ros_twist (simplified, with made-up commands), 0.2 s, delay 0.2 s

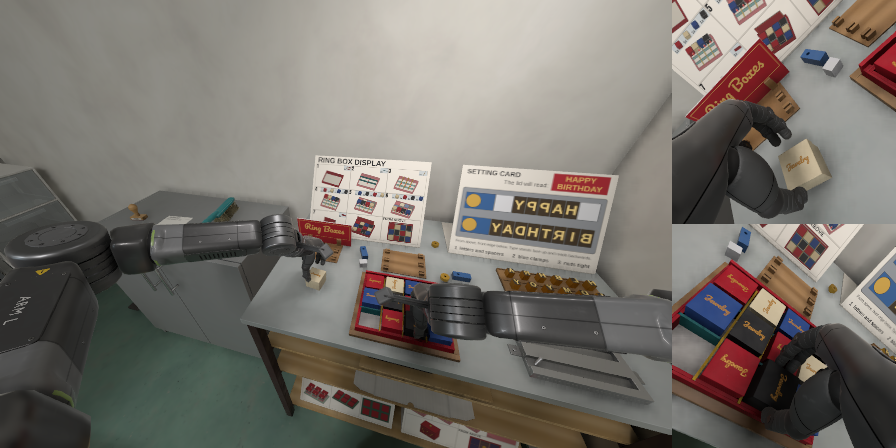R 449 -74 58, 0 0 -100, 100 -1 0, 47, tips 15 15 124, 24 77 126, 7 77 125, -10 42 56, -22 42 51. L 538 209 64, 0 0 -100, -99 14 0, 56, tips 15 -11 124, 24 -82 126, 7 -82 125, -10 -40 66, -21 -40 59. Base. Head 15 31. Camera 116 24 543, 79 22 -58, 26 -97 -2

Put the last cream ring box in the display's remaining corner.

right_twist: {linear: {x: 0.000, y: 0.000, z: 0.000}, angular: {x: 0.00, y: 0.00, z: 0.00}}
right_gripper: {position: 0.055}
right_thumb: {thumb_x: 0.000, thumb_y: 0.008, thumb_z: 0.000}
right_index: {index_x: 0.000, index_y: 0.000, index_z: 0.000}
right_middle: {middle_x: 0.000, middle_y: 0.000, middle_z: 0.000}
right_ring: {ring_x: 0.002, ring_y: -0.012, ring_z: 0.012}
right_little: {little_x: 0.004, little_y: -0.015, little_z: 0.016}
left_twist: {linear: {x: 0.000, y: 0.000, z: 0.000}, angular: {x: 0.00, y: 0.00, z: 0.00}}
left_gripper: {position: 0.056}
left_thumb: {thumb_x: 0.000, thumb_y: 0.000, thumb_z: 0.000}
left_index: {index_x: 0.000, index_y: 0.000, index_z: 0.000}
left_middle: {middle_x: 0.000, middle_y: 0.000, middle_z: 0.000}
left_ring: {ring_x: 0.000, ring_y: 0.000, ring_z: 0.000}
left_little: {little_x: 0.000, little_y: 0.000, little_z: 0.000}
cmd_vel: {linear: {x: 0.000, y: 0.000}, angular: {z: 0.00}}
head: {pan: 0.00, tilt: 0.00}
